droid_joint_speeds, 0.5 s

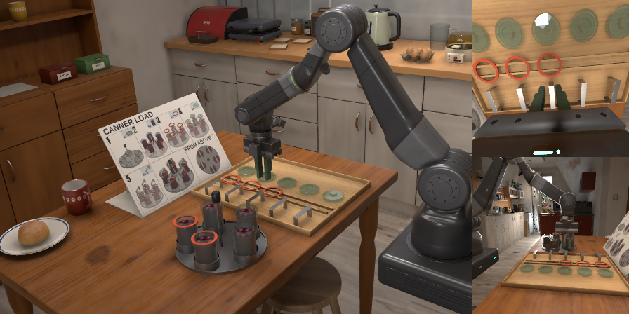R joints -9 44 79 0 57 -82, 602 17 851, -1 0 -100, -100 0 1, 21. Torso joints 392. Base. Camera -292 1112 1536, 62 -68 -40, -76 -65 -8

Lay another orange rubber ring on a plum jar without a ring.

[0.12, 0.08, 0.04, 0.00, -0.12, -0.12, 0.81, 0.000, 0.000, 0.000, 0.000]
